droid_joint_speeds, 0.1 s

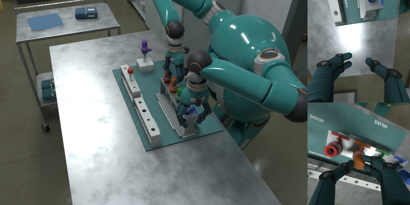R joints 132 43 -95 115 -62 68 155, 337 6 180, -1 3 -100, -42 91 3, 18, tips 0 -18 145, 12 16 146, -12 16 147. L joints 95 92 -58 111 -70 102 -144, 401 338 251, 1 0 -100, -99 16 -1, 32, tips 0 25 145, 12 -24 147, -12 -24 146. Torso joints 463. Base. Camera 743 970 945, -23 -72 -65, -95 31 0

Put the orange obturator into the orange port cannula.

[0.01, -0.02, -0.01, -0.01, 0.01, -0.02, 0.09, 0.98, 0.000, -0.070, 0.032, 0.000, 0.046, 0.019, 0.000, 0.059, 0.021, 0.00, 0.00, 0.00, 0.00, 0.00, 0.00, 0.00, 0.75, 0.000, 0.000, 0.000, 0.000, 0.000, 0.000, 0.000, 0.000, 0.000, 0.000, 0.000, 0.000, 0.00]
